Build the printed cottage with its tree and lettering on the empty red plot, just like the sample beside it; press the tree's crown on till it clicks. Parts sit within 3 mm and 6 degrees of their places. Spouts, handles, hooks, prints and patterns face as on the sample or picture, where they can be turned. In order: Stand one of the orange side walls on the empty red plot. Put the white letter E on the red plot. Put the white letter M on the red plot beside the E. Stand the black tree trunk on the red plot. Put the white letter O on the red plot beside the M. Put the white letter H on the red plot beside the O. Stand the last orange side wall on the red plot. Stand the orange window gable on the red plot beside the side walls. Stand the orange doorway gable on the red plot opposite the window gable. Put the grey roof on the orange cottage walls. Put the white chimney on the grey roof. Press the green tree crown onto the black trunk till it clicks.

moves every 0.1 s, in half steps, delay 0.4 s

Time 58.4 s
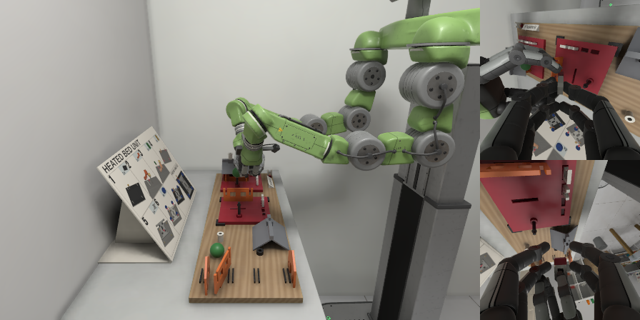C519 R508603502518581445598479502029t518477647i518522647m482523646r482477647e571571544 L503598492489581557510559420000t518508646i518493646m482494646r482505646e584567452

R493480566
R494506585
R497536598e498480540 Le497502500
R499556604504500499500
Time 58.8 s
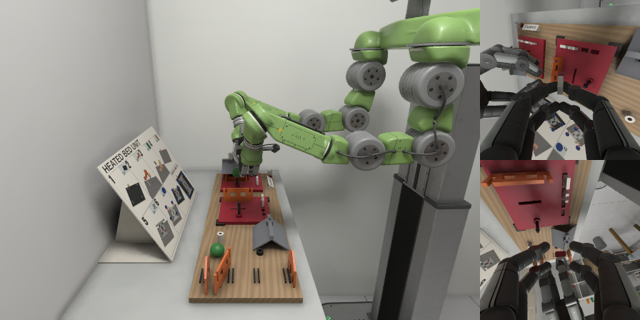C519 R506596508518581445598480502029t518477647i518522647m482523646r482477647e569566545 L503598492489581558510559420000t518507646i518492646m482494646r482506646e584567452

R499562604511500504500
R500556603527500509500
R503540603545500516500
R504520595557500519500
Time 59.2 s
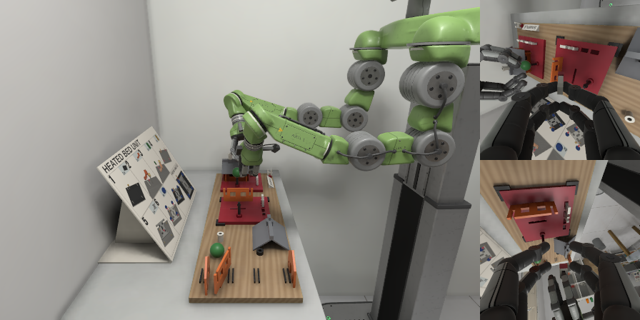C519 R504599526518581445598479502029t518477647i518522647m482523646r482477647e569561552 L503597492489581558510559420000t518507646i518492646m482494646r482506646e584567452

R504506578563500520500
R502498556556500518500
R502496539542500513500
R501498522526500508500
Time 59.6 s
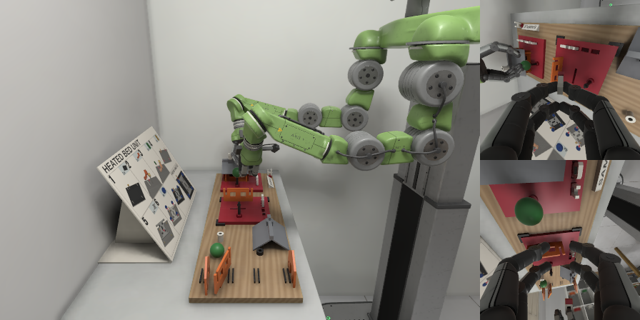C519 R504610549512592464599487498029t518477647i518522647m482523646r482477647e571562557 L502598493489581557510558419000t518507646i518492646m482494646r482506646e584567452

L500500500
R501498502
hold
hold
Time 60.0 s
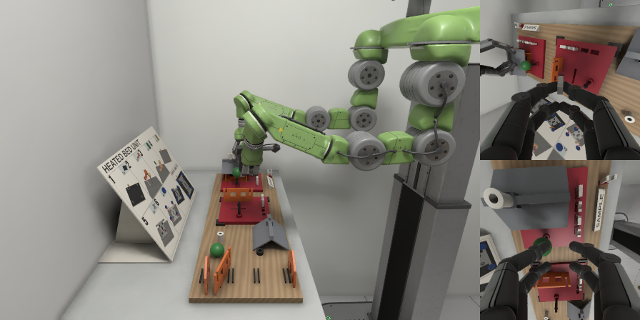C519 R504611561501600497600499495029t518477647i518522647m482523646r482477647e578565554 L503597492488581558510559420000t518507646i518492646m482494646r482506646e584567452

hold
hold
R505500496
hold
hold
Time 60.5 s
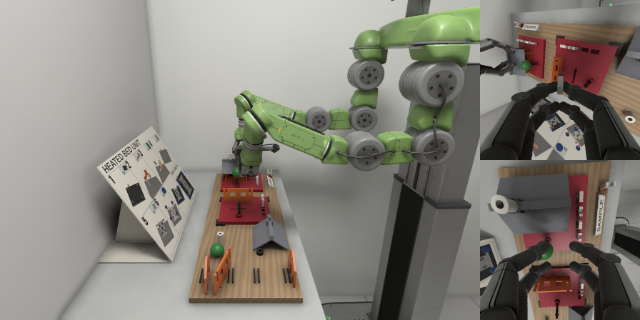C519 R503611562500600500600500495029t518477647i518522647m482523646r482477647e578565553 L502598492489581557510558420000t518507646i518492646m482494646r482506646e584567452

R502498499
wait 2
L506488501498494497500
L510480503493488490500
L515494506484474482500
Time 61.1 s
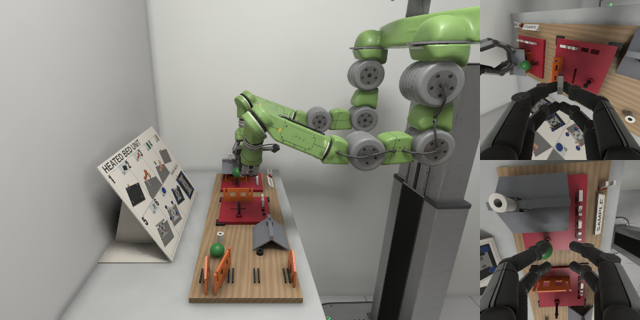C519 R504611561500600500600500495029t518477647i518522647m482523646r482477647e579565553 L502598492489581557510558420000t518507646i518492646m482494646r482506646e584567452

L520518510477460473500
L525538513471448469500e505502526
L527544515468444471500t500493497i500509496m500509496r500491496
L527550515466440475500t500492496i500511495m500511495r500489495
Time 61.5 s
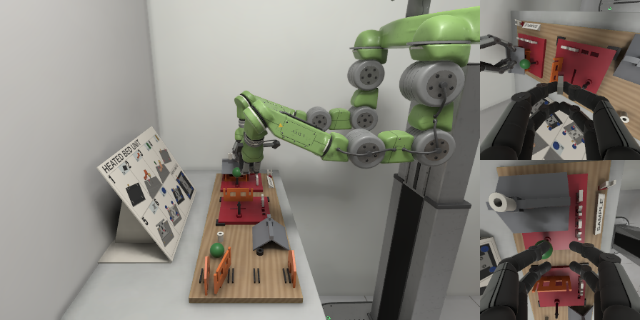C519 R504611561500600500600500495029t518477647i518522647m482523646r482477647e579565553 L503596493489584554518555418000t518507646i518492646m482494646r482506646e584566452

L525548513466438478500t500491495i500513494m500513493r500487493
L528550514467438483500t500490495i500515493m500515493r500485493
L528550514465438487500t500489495i500517492m500517492r500484492
L528550514464436492500
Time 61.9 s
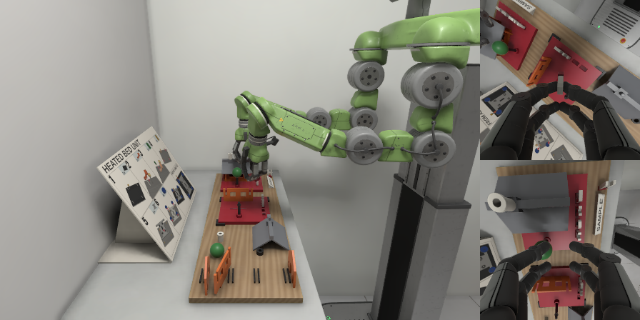C519 R504611562500600500600500495029t518477647i518522647m482523646r482477647e579566553 L508604495492595531557530424000t518507646i518493646m482494646r482505646e586565457

L525550513465436497500t500489494m500517491r500483491
L524550512466442501500t500488494i500518492m500518491r500482491
L521548511470448503500
L516542508478462504500
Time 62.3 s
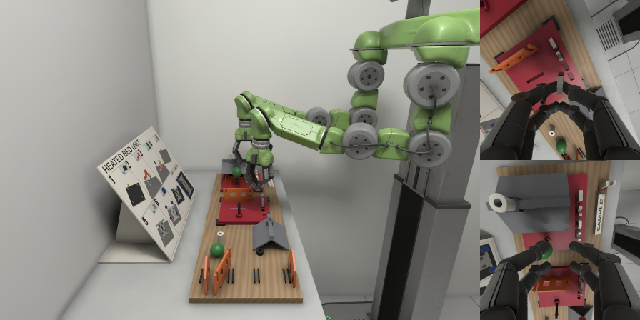C519 R504611561500600500600500495029t518477647i518522647m482523646r482477647e579566553 L514615497496600503588505453000t518506646i518493646m482494646r482505646e587563464

L512534503488478504500
L507518500495490504500
L504506499
hold
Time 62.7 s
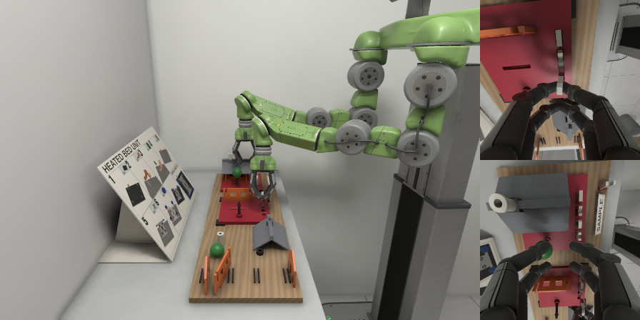C519 R504611562500600500600500495029t518477647i518522647m482523646r482477647e579566553 L518626499499598478600499491000t518506645i518493646m482495646r482505646e585562471

L503498498500500500500
hold
hold
hold
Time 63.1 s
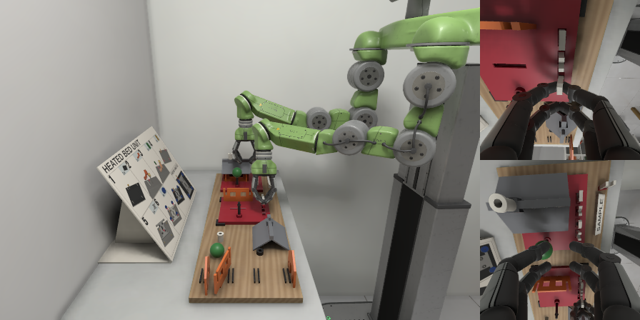C519 R504611562500600500600500495029t518477647i518522647m482523646r482477647e579566553 L519629499499597474600500498000t518506645i518493646m482495646r482505646e584563474

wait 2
L503500498501502504500
L503504498503502513500
L505506496502502516500
L505506496501502512500
L503506498
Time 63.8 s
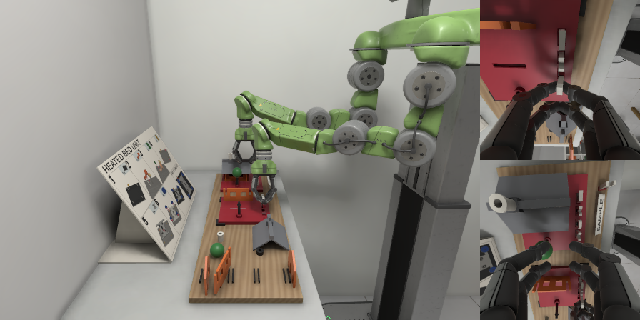C519 R504611562500600500600500495029t518477647i518522647m482523646r482477647e579566553 L519629499500597474600500498000t518506645i518494646m482495646r482505646e584563474

L500510497
L500512497
L502510499
L504508499501500502500
